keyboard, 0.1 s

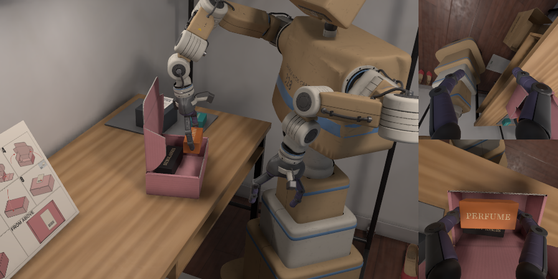R -23 767 1370, 21 98 -3, -11 0 -99, 93, tips 0 -55 146, 0 55 147. L 188 760 1037, -16 98 14, -99 -15 -8, 91, tips 0 54 146, 0 -53 147. Base. Camera 897, 2 49 87, 100 -3 0

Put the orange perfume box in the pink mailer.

R> a1 f6 x15
